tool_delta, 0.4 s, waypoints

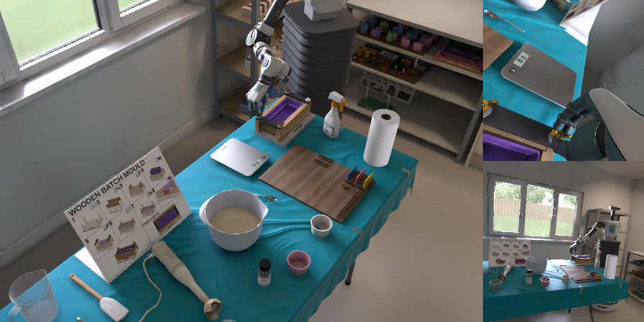R 80 1313 1782, 5 100 -2, -71 3 -70, 8, tips 16 33 125, 23 56 126, 6 56 125, -10 42 57, -22 41 52. Base. Camera 1434, 0 67 74, 100 0 0

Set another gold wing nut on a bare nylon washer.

R499500500499499500507t500495500i500505500m500504500r500499501l500499501 B500500500
